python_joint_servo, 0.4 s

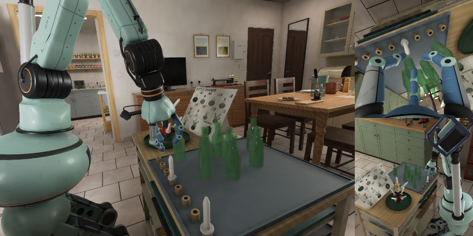R joints 65 24 120 41 40 -125, 217 -347 153, 25 13 -96, 85 44 28, 39, tips 0 -27 146, 24 14 147, -24 14 146. Torso joints 232. Base. Camera -53 -765 344, 59 77 -23, 78 -62 -6
arm.servo_j([1.129, 0.415, 2.094, 0.713, 0.707, -2.188])
arm.gripper.move(0.039)
arm.move_thumb(0.000, -0.027, 0.146)
arm.move_index(0.024, 0.014, 0.147)
arm.move_middle(-0.024, 0.014, 0.146)
torso.move(0.232)
base.move(0.000, 0.000, 0.000)

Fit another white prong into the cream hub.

arm.servo_j([1.150, 0.482, 2.063, 0.732, 0.677, -2.202])
arm.move_index(0.025, 0.014, 0.147)
